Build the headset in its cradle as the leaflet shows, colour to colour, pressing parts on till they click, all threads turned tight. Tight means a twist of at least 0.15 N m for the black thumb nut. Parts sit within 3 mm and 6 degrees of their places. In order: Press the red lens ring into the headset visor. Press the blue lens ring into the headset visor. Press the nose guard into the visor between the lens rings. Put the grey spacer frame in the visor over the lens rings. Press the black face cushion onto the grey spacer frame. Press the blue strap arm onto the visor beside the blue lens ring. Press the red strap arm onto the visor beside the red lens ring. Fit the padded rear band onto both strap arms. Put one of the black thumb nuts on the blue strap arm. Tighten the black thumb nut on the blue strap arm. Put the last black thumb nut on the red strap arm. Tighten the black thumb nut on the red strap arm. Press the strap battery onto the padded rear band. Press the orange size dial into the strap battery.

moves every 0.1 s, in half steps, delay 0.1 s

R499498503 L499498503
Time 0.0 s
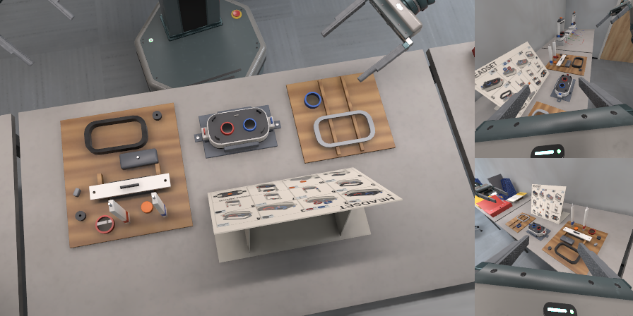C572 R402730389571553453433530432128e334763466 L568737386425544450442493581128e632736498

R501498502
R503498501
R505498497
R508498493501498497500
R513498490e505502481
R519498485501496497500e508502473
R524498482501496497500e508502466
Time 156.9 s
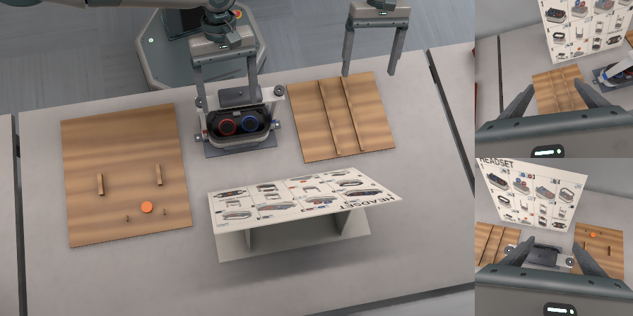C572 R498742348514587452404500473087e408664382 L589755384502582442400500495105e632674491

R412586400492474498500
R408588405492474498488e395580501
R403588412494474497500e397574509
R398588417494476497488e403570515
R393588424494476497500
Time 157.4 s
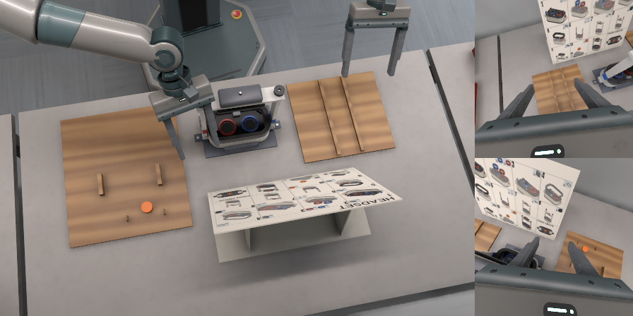C572 R481759330523585452410500457063e386680383 L589755384502582442400500495105e632674491

R390588431494476497488
R384588441494474497500
R384588448494474497494e418556534
R388590451494476497500
R397594455494478497500
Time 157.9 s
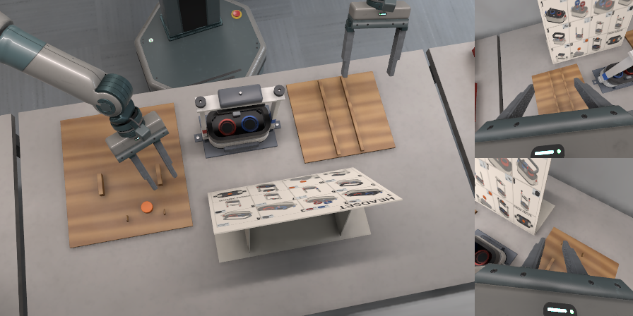C572 R459778317533582454419500442045e367692389 L589755384502582442400500495105e632674491

R419594458496484497500
R441590464497488499500
R469578474e515536489
R488564484e521528484
R501540493
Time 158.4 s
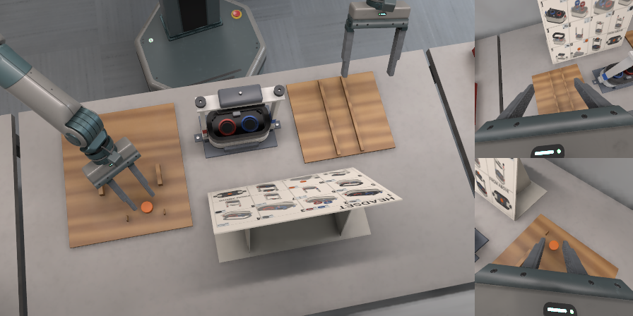C572 R447797310538581456424500435045e365701390 L589755383503582443400500495105e632674491

hold
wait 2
R499498503
hold
R502506499
R504522495
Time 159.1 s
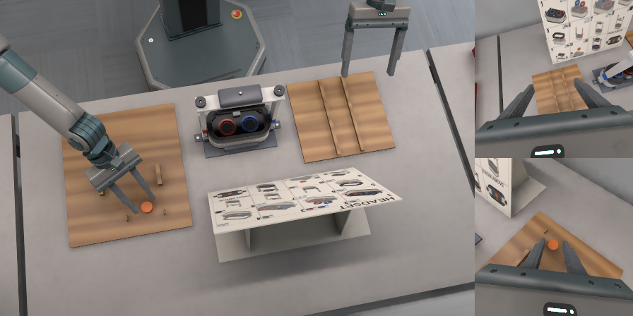C572 R447798309538581455424500435045e366703390 L589755384502582443400500495105e632674491

R506534494
R506536494
R507528496499500498500
R503516498
R500506500500500500474
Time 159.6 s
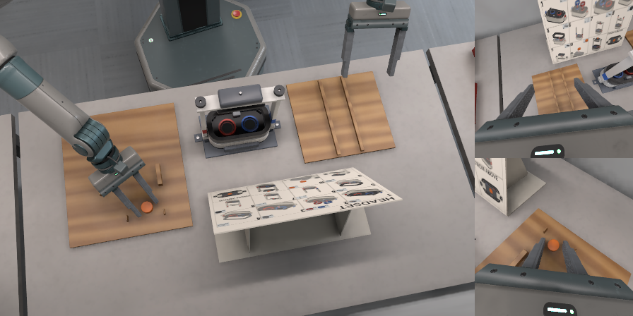C572 R449805308538581455424500435045e369706388 L589755383502582443400500495105e632674491

R499500503500500500500
hold
hold
R499482503
R499454503
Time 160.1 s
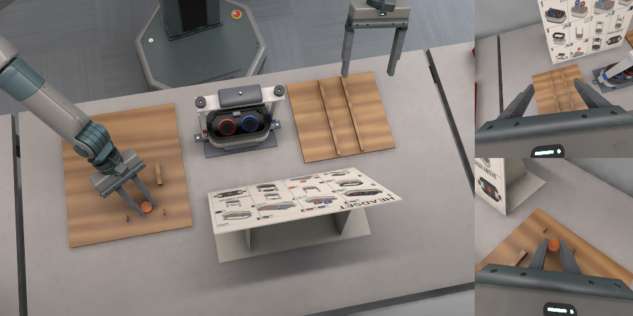C572 R449805308538581455424500435030e369706388 L589755384502582443400500495105e632674491

R505416504e490456506 Le499504494
R511384508e488442507
R528364517e491434508
R546358525e500430504
R568366535
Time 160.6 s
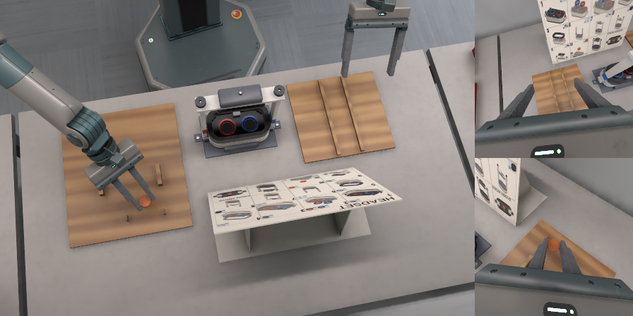C572 R453780310539581455424500435030e366695390 L589755384503582443400500495105e632675491

R589380544
R606398555500502500500
R618412563e560450476
R620422570e566452475
R617426579e571450476
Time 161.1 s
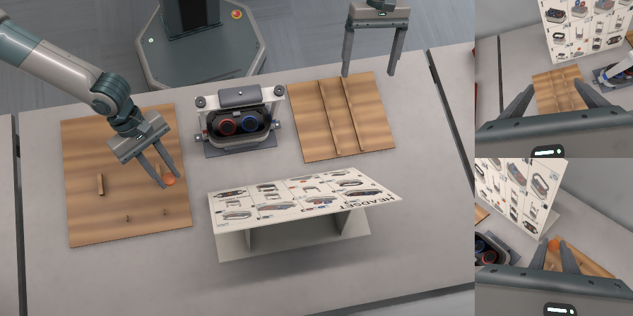C572 R473762320538581455423500436030e374684387 L589755383503582443400500495105e632674491

R613428588e571452479
R607428596500500500500e571450483
R597428604e573448487
R589428613e569446491
R581430615e569442496
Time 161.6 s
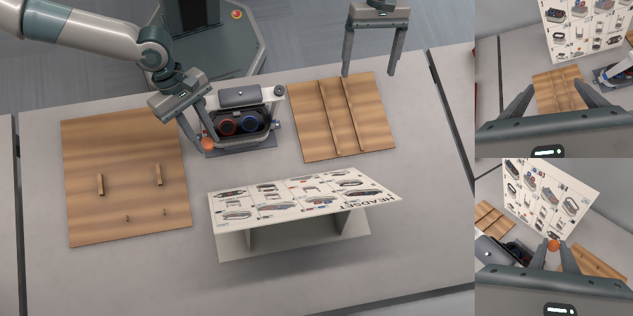C572 R496746342538581454423500436030e388673384 L589755384502582443400500495105e632674491

R573436617
R564446611
R557458598500502500500
R544480579
R531502556
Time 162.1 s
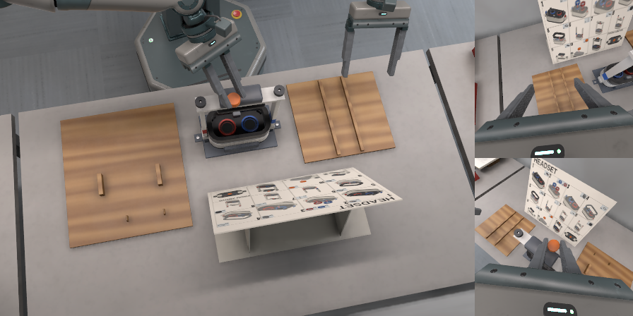C572 R508738360537581454423500437030e401663384 L589755384502582442400500495105e632674491

R516514532
R506514515
hold
hold
hold
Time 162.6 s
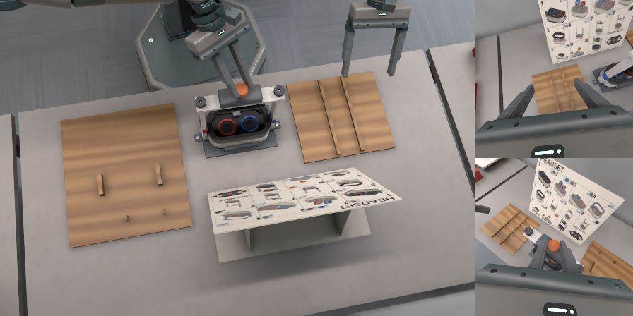C572 R511740364537581454423500437030e404664383 L589755384502582443400500495105e632674491

hold
hold
hold
R496498500
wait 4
R497502502e500498500
R495506503
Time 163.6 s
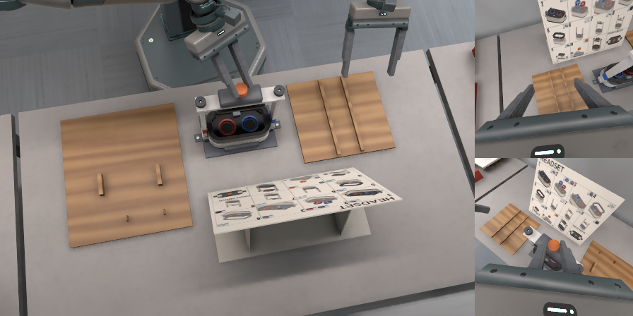C572 R510740364537581454423500437030e404664383 L589755384502582442400500495105e632674491

R495506503
R497506502
R498508501
R498510501
R498514501
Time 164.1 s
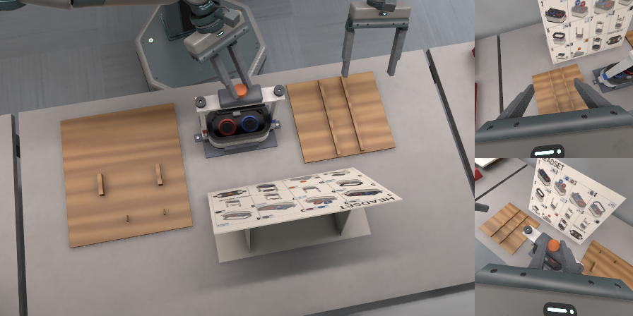C572 R510742364537581454423500437030e404665383 L589755384502582442400500495105e632674491

R497518502
R497520502
R496522500
R497526502
R496532500503500501500
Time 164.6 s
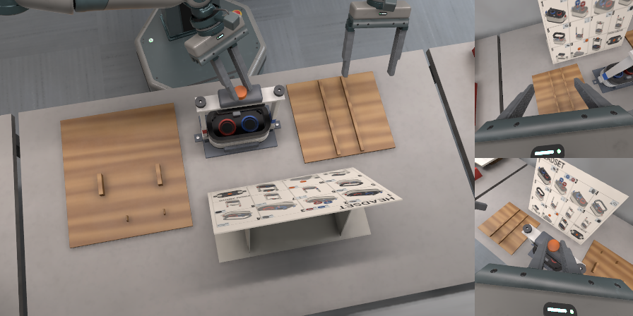C572 R510744365538580453423500437030e404667382 L589755384502582442400500495105e632674491

R496534500
hold
hold
hold
R496518500
R496504500e506490503
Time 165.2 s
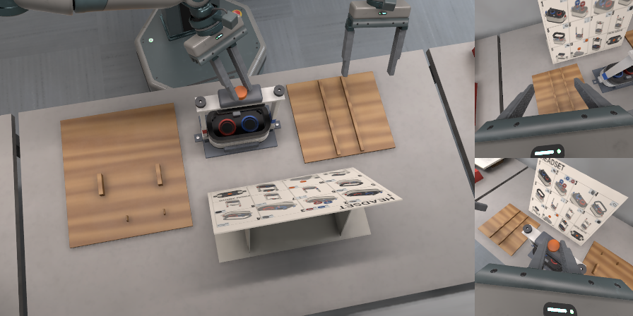C572 R510744365539579453423500436030e403668382 L589755384502582442400500495105e632675491

R496502500
R496502500505500504510
hold
R497500502501500502500
hold
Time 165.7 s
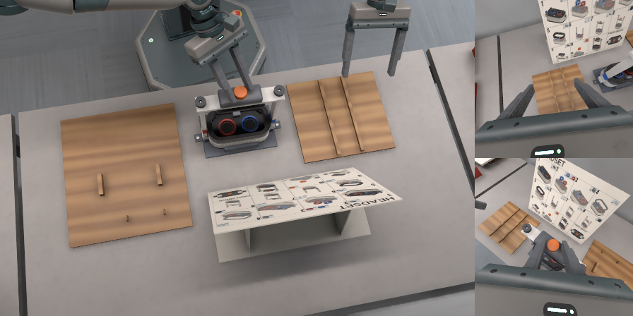C572 R510745364537581455423500436040e404666382 L589755383502582443400500495105e632675491

R497492506
R489478513
R478460526500500500503
R458442549
R442434569500500500506e448456529
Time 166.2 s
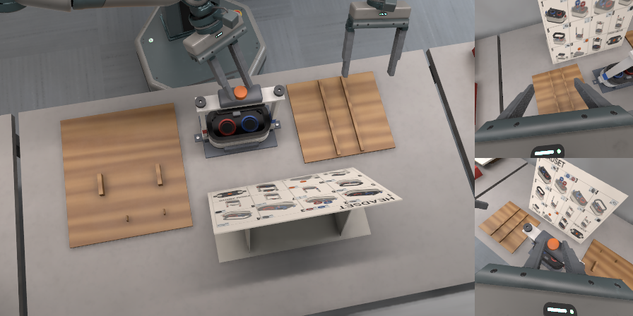C572 R508741367537581455423500436043e401663384 L589755384502582443400500495105e632674491

R432438579e443456534
R431450582e445460533
R436466575e454472528
R446480563e462482522
R464490543e477490513
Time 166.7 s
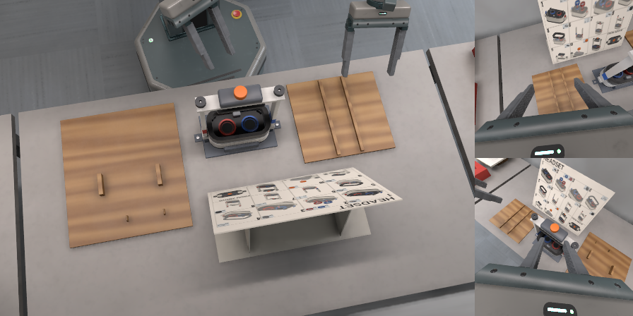C572 R496730382538581454423500436049e390655391 L589755384502582442400500495105e632674491

hold
hold
hold
hold
hold
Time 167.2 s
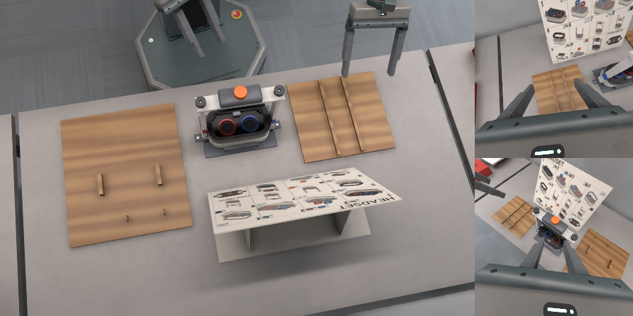C572 R492729386537581455423500436049e389654391 L589755384502582443400500495105e632674491

hold
hold
hold
hold
hold
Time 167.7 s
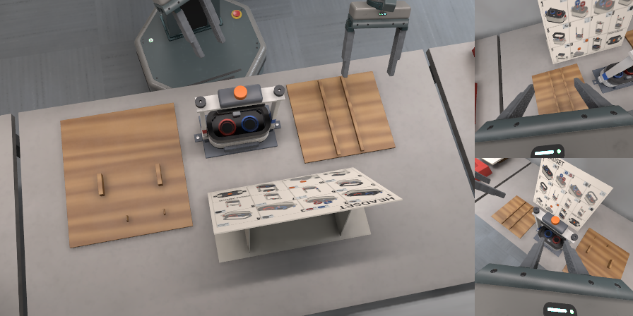C572 R492729386537581455423500436049e389654391 L589755384502582443400500495105e632674491

done
